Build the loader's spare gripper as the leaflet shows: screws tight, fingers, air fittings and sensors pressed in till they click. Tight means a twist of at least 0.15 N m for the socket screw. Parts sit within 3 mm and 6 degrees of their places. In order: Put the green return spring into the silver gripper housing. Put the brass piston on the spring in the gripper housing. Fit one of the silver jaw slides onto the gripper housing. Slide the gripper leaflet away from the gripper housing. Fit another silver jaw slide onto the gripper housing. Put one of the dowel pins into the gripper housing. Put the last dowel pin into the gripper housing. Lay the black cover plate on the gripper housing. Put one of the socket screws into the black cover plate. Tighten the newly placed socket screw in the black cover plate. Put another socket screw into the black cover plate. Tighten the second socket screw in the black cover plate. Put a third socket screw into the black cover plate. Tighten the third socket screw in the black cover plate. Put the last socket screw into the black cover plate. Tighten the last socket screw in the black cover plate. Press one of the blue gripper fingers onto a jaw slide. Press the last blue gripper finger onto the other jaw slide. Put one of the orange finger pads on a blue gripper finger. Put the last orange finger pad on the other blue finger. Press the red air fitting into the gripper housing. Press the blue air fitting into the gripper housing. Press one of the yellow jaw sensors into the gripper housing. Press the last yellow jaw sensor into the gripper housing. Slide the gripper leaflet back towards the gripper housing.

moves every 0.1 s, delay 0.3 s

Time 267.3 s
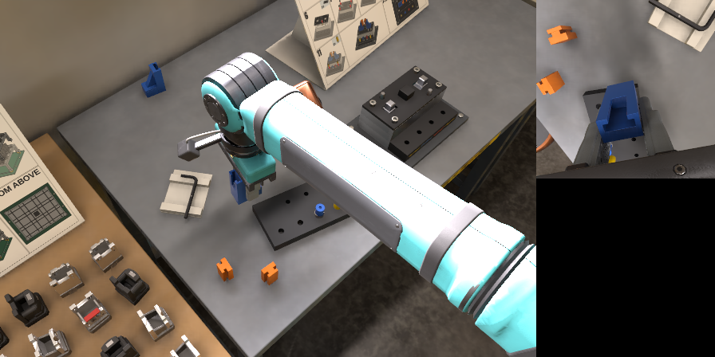C557 R495676362500600499450500586028

R558495544501497499500
R558497544500496500500
R558498544500496500500
R557499544501496499500
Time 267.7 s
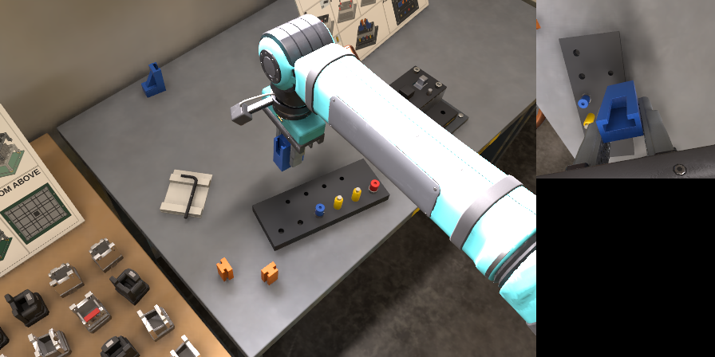C557 R516673378500600499446500584028

R557499544501497499500
R557499544501496499500
R558500544
R558500544501496500500
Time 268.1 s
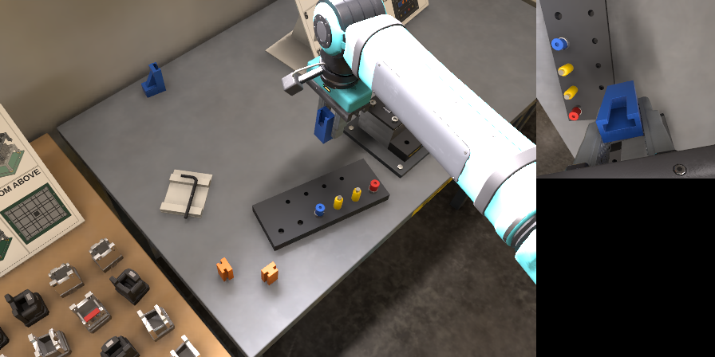C557 R535673393500600499442500581028

R558500544501496500500
R557501544501496499500
R557501544500496499500
R556502543500496499500
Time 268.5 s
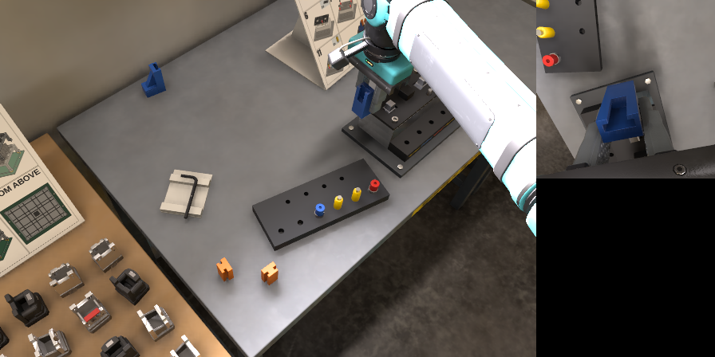C557 R551673406499600500439500579028

R554503541
R546505534501497500500
R536506527
R523508516
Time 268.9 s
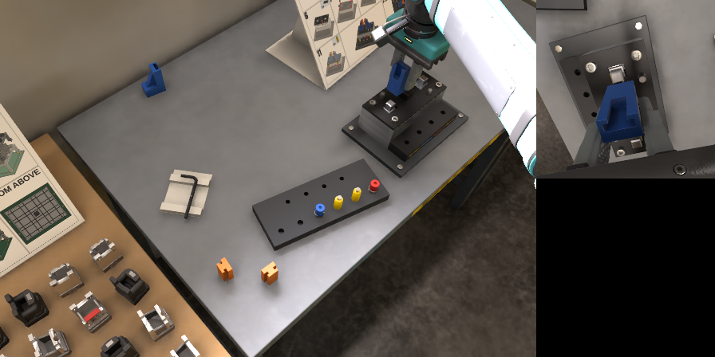C557 R572674422500600499435500576028

R512508508
R505507502
R501503500
hold
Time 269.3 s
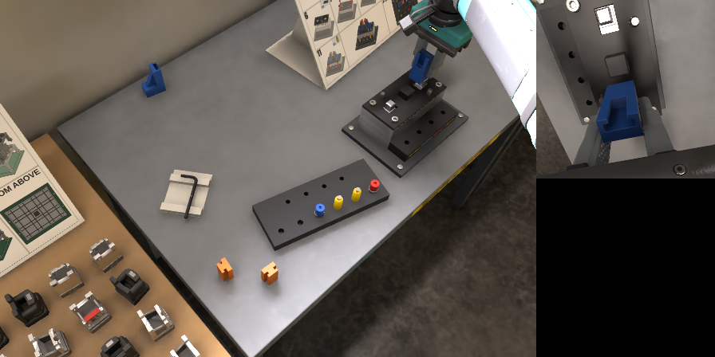C557 R581677430500600500434500575028

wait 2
R500499498500499500500
R500500498
R500502499
R500503499
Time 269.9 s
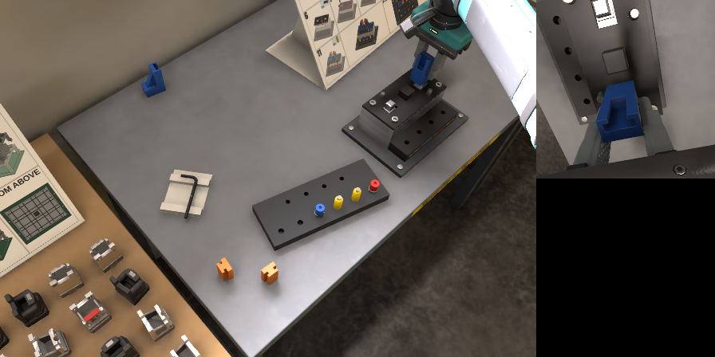C557 R582678430500600500434500575028

R500504499
R500505498
R500505498
R500505499
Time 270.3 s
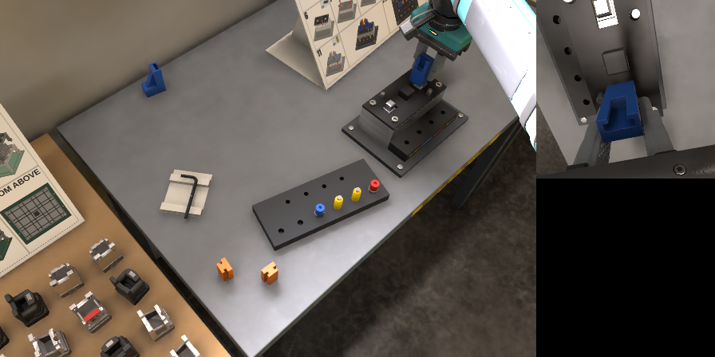C557 R581679430500600500433500574028

R500505499
R501505499
R500505499
R500505499
